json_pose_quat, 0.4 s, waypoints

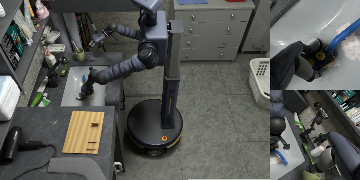R 483 -160 1018, 49 9 -87, 65 63 43, 72, tips 15 3 124, 24 90 125, 6 90 125, -10 40 66, -21 39 60. L 546 31 714, -15 0 -99, -95 -29 15, 41, tips 16 -18 124, 21 -74 125, 4 -74 125, -12 -75 122, -28 -72 110. Base. Camera 88 1351 2323, 4 -64 -77, -100 -2 -3
{"right": {"position": [0.483, -0.160, 1.018], "rotation": [0.211, 0.406, 0.877, 0.149], "gripper": 0.072, "thumb": [0.015, 0.003, 0.124], "index": [0.024, 0.090, 0.125], "middle": [0.006, 0.090, 0.125], "ring": [-0.010, 0.040, 0.066], "little": [-0.021, 0.039, 0.060]}, "left": {"position": [0.546, 0.031, 0.714], "rotation": [0.046, 0.800, -0.594, -0.061], "gripper": 0.041, "thumb": [0.016, -0.018, 0.124], "index": [0.021, -0.074, 0.125], "middle": [0.004, -0.074, 0.125], "ring": [-0.012, -0.075, 0.122], "little": [-0.028, -0.072, 0.110]}, "base": [0.000, 0.000, 0.000]}

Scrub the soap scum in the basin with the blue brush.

{"right": {"index": [0.024, 0.091, 0.125], "middle": [0.006, 0.091, 0.125]}, "left": {"gripper": 0.023, "thumb": [0.016, -0.036, 0.120], "index": [0.020, -0.064, 0.123], "middle": [0.004, -0.069, 0.123], "ring": [-0.013, -0.072, 0.121], "little": [-0.028, -0.070, 0.110]}}
